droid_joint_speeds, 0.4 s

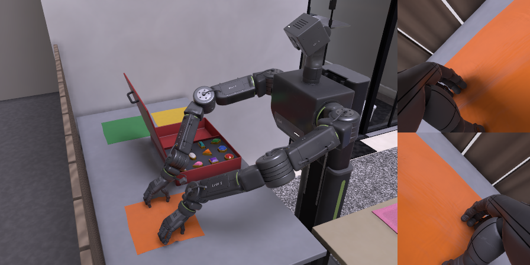R joints 82 16 -120 65 51 -41 80, 654 -90 12, 2 0 -100, 100 0 2, 63, tips 13 -1 104, 17 75 105, 3 75 105, -11 75 102, -23 77 91. L joints 84 16 -123 66 53 -39 81, 652 96 12, 1 0 -100, -100 -1 -1, 59, tips 13 -4 104, 18 -75 105, 4 -75 105, -11 -75 102, -23 -76 91. Torso joints 731. Base. Camera 876 946 951, -31 -80 -51, -93 37 -2

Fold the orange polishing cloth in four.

[0.03, 0.01, 0.02, 0.01, 0.05, -0.01, -0.05, 0.12, 0.000, -0.014, 0.000, 0.000, 0.017, 0.000, 0.000, 0.013, 0.000, 0.000, 0.015, 0.000, 0.000, 0.013, -0.005, 0.02, -0.04, 0.02, -0.07, 0.09, -0.01, -0.09, 0.13, 0.000, 0.014, -0.001, 0.000, -0.012, 0.000, -0.003, -0.019, -0.001, 0.000, -0.016, 0.000, 0.000, -0.012, -0.006, 0.000, 0.000, 0.000, 0.000]
